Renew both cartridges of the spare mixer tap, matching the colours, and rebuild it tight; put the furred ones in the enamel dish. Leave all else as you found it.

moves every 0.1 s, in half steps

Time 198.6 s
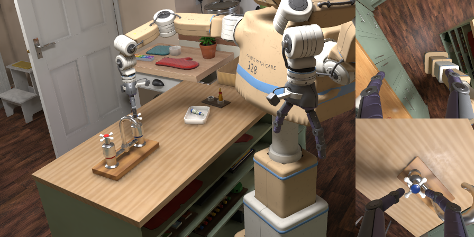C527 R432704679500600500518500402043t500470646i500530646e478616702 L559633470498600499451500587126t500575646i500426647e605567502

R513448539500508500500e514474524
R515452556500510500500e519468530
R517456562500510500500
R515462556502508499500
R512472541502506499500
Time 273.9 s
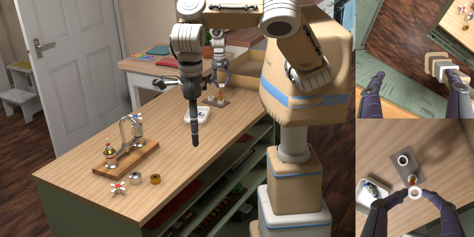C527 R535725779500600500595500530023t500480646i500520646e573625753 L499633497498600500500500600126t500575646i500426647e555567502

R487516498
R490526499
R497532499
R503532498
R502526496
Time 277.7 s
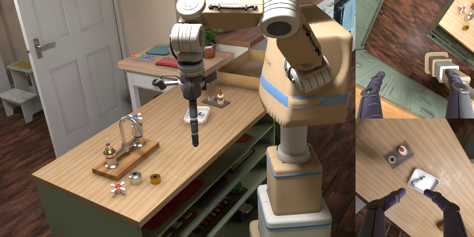C527 R508697758500600501511501401038t500472646i500527646e559615748 L499633497498600500500500600126t500575646i500426647e555566502

R465458467498570501500e460464479
R478468478500550500500e472476484
R491484489500524500500e482486489
R500494496500508500500
hold
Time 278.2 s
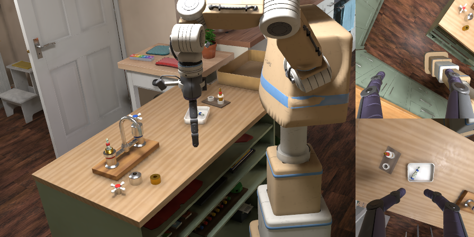C527 R502691754500600500473500404038t500472646i500527646e553609745 L499633497498600500500500600126t500575646i500426647e555567502

hold
B500500501
B504503510
B510509526
B515516542
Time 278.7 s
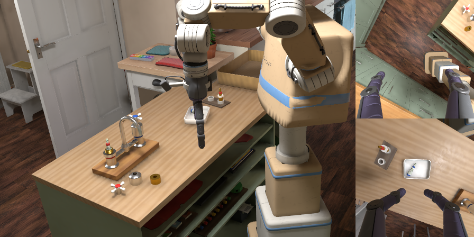C527 R493691747500600500478500403038t500472646i500527646e547609742 L503633491498600499495501600126t500575646i500426647e557567499

B520520555
B523523564
B523523565
B521522559
B518518549
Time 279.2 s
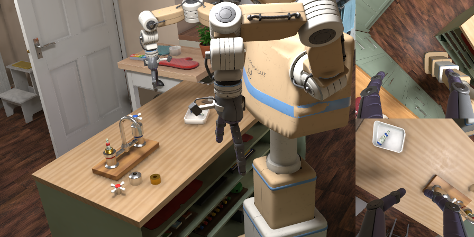C527 R454691709500600500500500400038t500472646i500527646e509609718 L520634461498600499473500596126t500575646i500426647e572566482

B511511532
B506505517
B505503513
B510506524
B517510542
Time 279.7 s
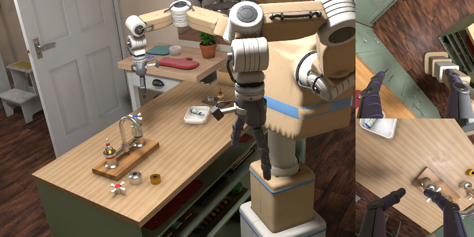C527 R441691694500600499509500400038t500472646i500527646e494610705 L530632453498600498464501593126t500575646i500426647e579566477

B523513554
B527515563
B527515564
B525514562
B521512550
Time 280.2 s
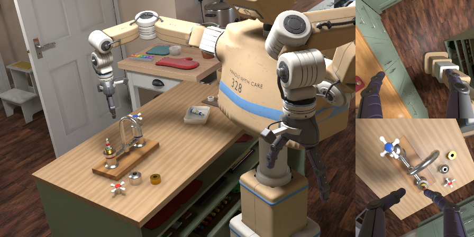C527 R412691648500600500531500405038t500472646i500527646e462609673 L551634432498600499445500583126t500575646i500426647e594567469

B515509536
B507504518
hold
hold
hold
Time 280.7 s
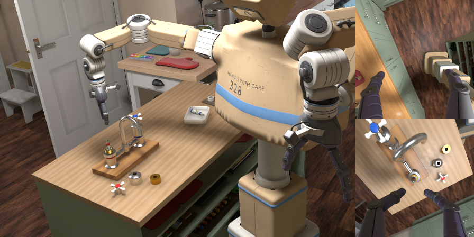C527 R408691639500600500535500406038t500472646i500527646e454610663 L557633430498600498441500581126t500575646i500426647e600566467

hold
hold
hold
hold
hold
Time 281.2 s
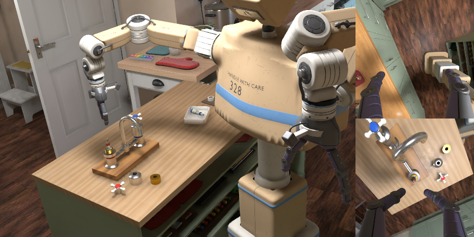C527 R408691638500600500535500406038t500472646i500527646e454609662 L557633430498600499441500581126t500575646i500426647e599566467

hold
hold
hold
hold
hold
hold
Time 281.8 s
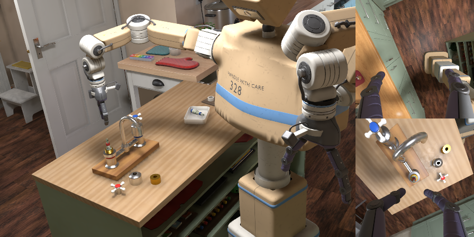C527 R408691638500600500535500406038t500472646i500527646e454609662 L557633430498600498441500581126t500575646i500426647e599566467

R503510501t500501500i500498500
R500528500t500505499i500492498
R498548501t500501500i500498500
R497560499500498500500t500505499i500493498
R497564499t500501500i500499500
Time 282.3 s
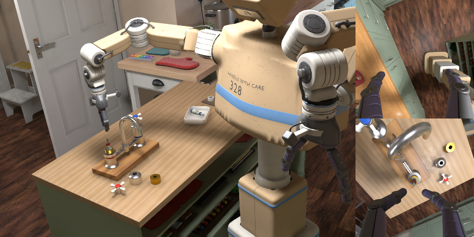C527 R407701638500600500535500406031t500475645i500523646e452613660 L557633430498600498441500581126t500575646i500426647e599567467

R498564501t500505499i500492498
R499560503t500499501i500503502
R501558502
R502548499
R504534500i500502500
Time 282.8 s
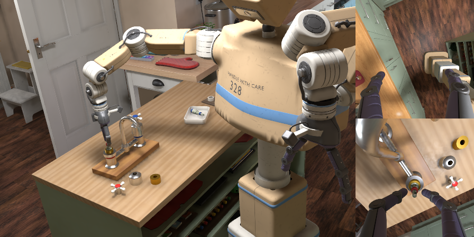C527 R406717639500600500536500407030t500476646i500523647e450621657 L557633430498600498441500581126t500575646i500426647e599566467

R504516500
hold
hold
hold
Rt500505500i500495500
hold
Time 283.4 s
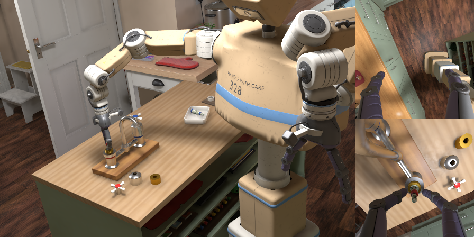C527 R406720638500600500536500407029t500477646i500523646e450622657 L557633430498600498441500581126t500575646i500426647e599566467

Rt500505500
Rt500505500i500495500
Rt500505500i500495500
Rt500505500i500495500
Rt500500499i500495500
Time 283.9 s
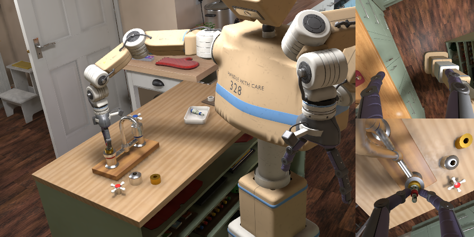C527 R406720639500600500536500407014t500484646i500515646e450622657 L557633430498600498441500581126t500575646i500426647e599566467

Rt500499500i500495500
Rt500507498i500492497
Rt500521491i500475486
Rt500531482i500461473
Rt500533480i500458469
R502490499
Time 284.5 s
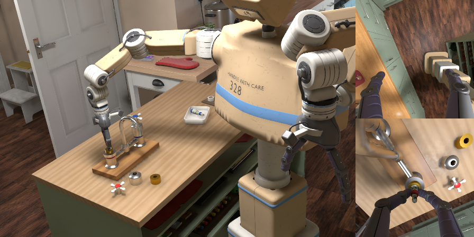C527 R406720639500600500536500407009t500487645i500512646e450622657 L557633430498600498441500581126t500575646i500426647e599566467

R503480498
R503468498
R503460498
R503456498
R504456500
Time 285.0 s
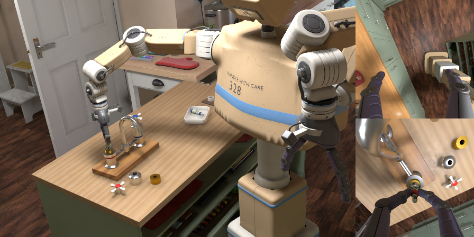C527 R406714639500600500536500407009t500487645i500512646e451620658 L557633430498600498441500581126t500575646i500426647e600567467

R504448500
R503450498
R504464500
R504492502
R503502501
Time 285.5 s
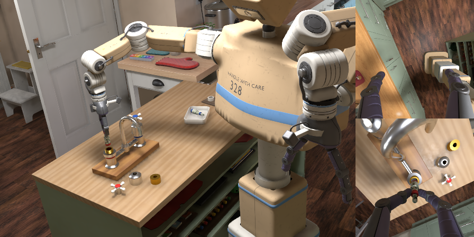C527 R406706639500600500536500407008t500487645i500512646e452616660 L557633430498600498441500581126t500575646i500426647e599566467

hold
R503498501500498500500
R504496500
R504496500
R503492498502488503500t500527485i500463475
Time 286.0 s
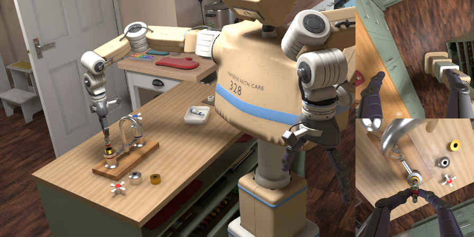C527 R406707638500600500537500407008t500487645i500512646e452617659 L557633430498600498441500581126t500575646i500426647e599566467

R506486494502464508500t500523488i500467480
R506480490505442513500t500521490i500470483
R507474489509428516500t500519491i500472485
R509472488512422516500t500518492i500474486
R508472486514418517500t500517492i500476487
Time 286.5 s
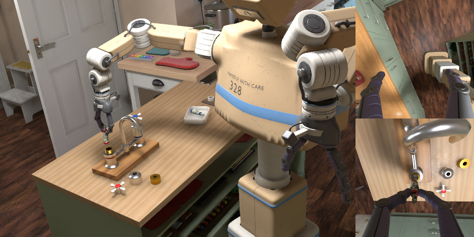C527 R407702636488599503578512438009t500486646i500512646e455615665 L557633430498600498441500581126t500575646i500426647e599566467

R507474487518420515500i500477488
R507474487521420516500t500516493
R508474486524420514500i500478489
R508474486526422513500e505486504
R507474487530422513500
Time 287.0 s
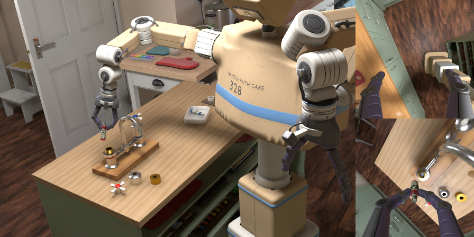C527 R408696633470595507595529510010t500486646i500513646e457613669 L557633430498600498441500581126t500575646i500426647e599567467

R507474487532424512500
R507474487534426511500
R507474487536426512500t500515494i500479490
R507474487538426511500
R507474489543428510500
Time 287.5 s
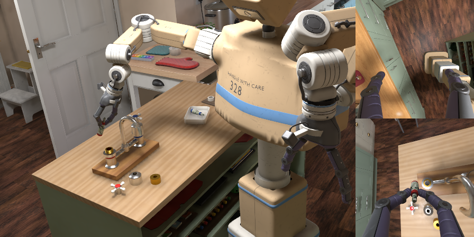C527 R408690629454588510561523576010t500486646i500513646e457611669 L557633430498600498441500581126t500575646i500426647e599567467

R507476489542434509500
R507478489539442508500e490482478
R505484493528460505500
R502492496514482504500
R503496501
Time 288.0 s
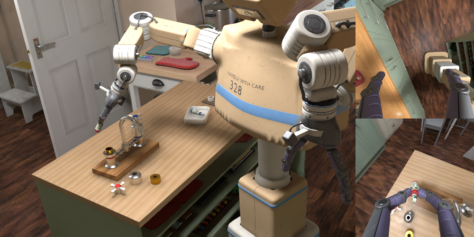C527 R409686627444582512522500598010t500486646i500513646e456608666 L557633430498600499441500581126t500575646i500426647e599566467

R504496502500500500500
hold
R503498501
B498499496
B493497483
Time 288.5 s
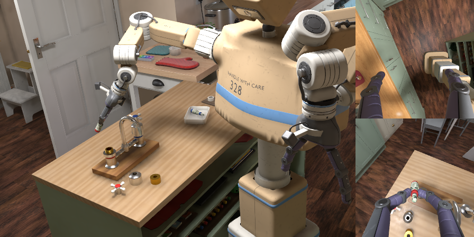C527 R409686628444582513522500598010t500486646i500513646e457608666 L556633430498600499441500581126t500575646i500426647e599566467

B485494466
B477491450
B472489440
B470489434
B472490437
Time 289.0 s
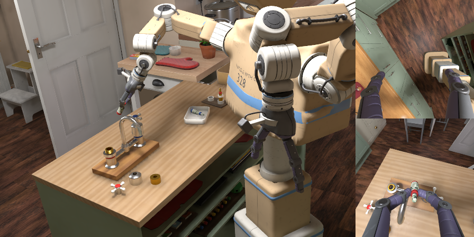C527 R429686666447582522539500592010t500486646i500513646e482608695 L538633445498600499457500590126t500575646i500426647e587566473

B475490444
B481492457
B489495475
B495497487
B494495484
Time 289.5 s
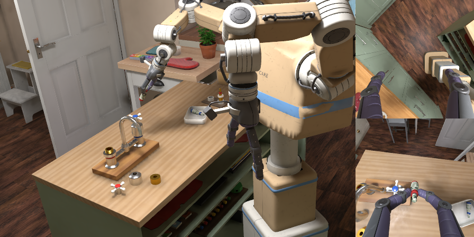C527 R447686691451582529551500586010t500486646i500513646e504608712 L525633457498600499469500595126t500575646i500426647e576567479

B489491469
B483486453
B478482441
B476480436
B476481436
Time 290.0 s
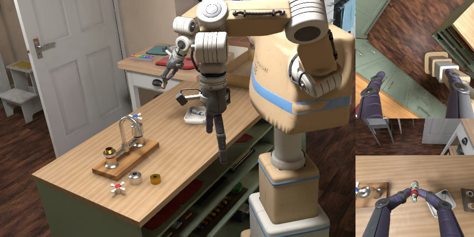C527 R474686723457582538566500575010t500486646i500513646e534608734 L509633478498600499487500599126t500575646i500426647e565566490

B479483442
B484486455
B490491471
hold
hold
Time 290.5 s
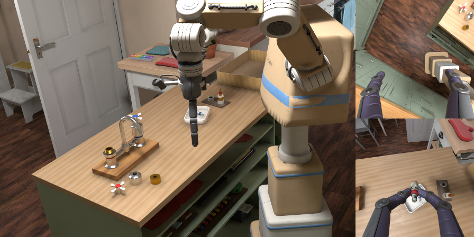C527 R498686744462582543576500565010t500486646i500513646e558608746 L499633497498600499501501600126t500575646i500426647e554567501

hold
hold
hold
hold
hold
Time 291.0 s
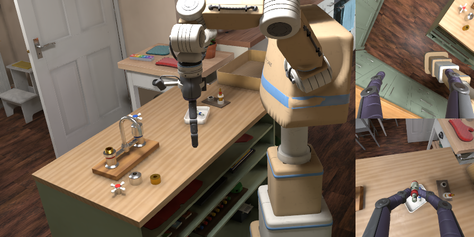C527 R497686743462582543576500565010t500486646i500513646e559608746 L499633497498600500501500600126t500575646i500426647e555566501

hold
hold
hold
hold
hold
hold
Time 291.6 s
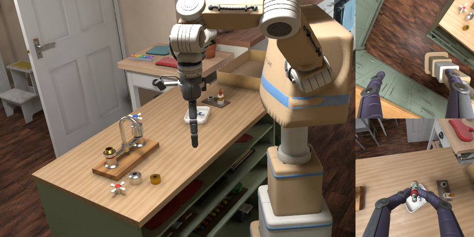C527 R497686743463582543576500565010t500486646i500513646e558608746 L499633496498600500501500600126t500575646i500426647e555566501

R503510498
R502526499t500513494i500482491
R502546499t500512495i500483493
R502560499i500484493
R503568498t500511495i500485493
